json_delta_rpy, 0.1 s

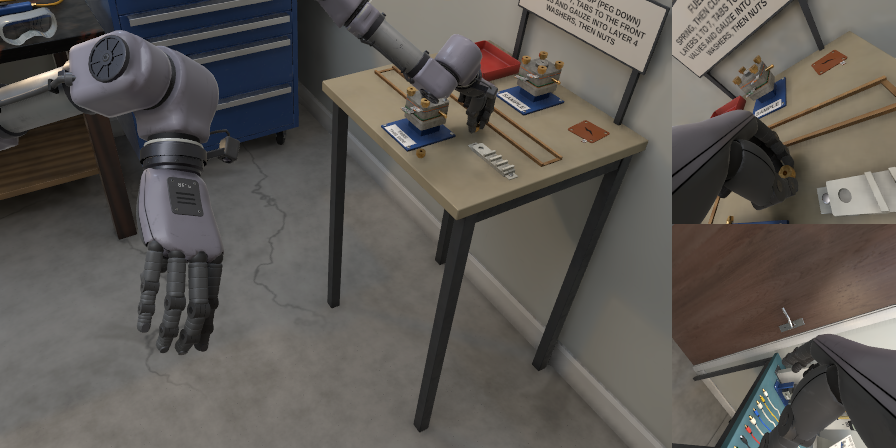R 339 -368 291, -13 -48 -87, 90 -42 10, 96, tips 15 -12 123, 26 105 124, 5 106 125, -16 106 122, -40 102 103. L 360 549 28, 0 0 -100, -17 -99 0, 12, tips 15 -34 124, 22 -61 125, 5 -61 125, -12 -41 57, -27 -38 53. Base. Camera 700 -662 797, -37 65 -66, 86 52 3

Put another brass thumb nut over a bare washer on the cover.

{"left": {"position": {"x": -2.9, "y": -1.5, "z": 17.8}, "rotation": {"roll": 0.0, "pitch": 0.0, "yaw": 2.9}, "grip": 0.00, "ring": {"ring_x": -0.1, "ring_y": -1.0, "ring_z": -0.8}}}
